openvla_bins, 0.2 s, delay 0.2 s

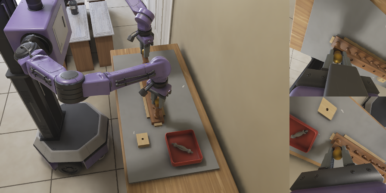R 58 28 1105, 0 66 75, -80 -45 40, 28. L 0 -231 1333, 0 66 75, 48 66 -58, 28. Base. Camera 988, 0 -66 -75

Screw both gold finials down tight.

129 128 128 128 101 97 125 128 128 128 129 100 98 125 128 128 128
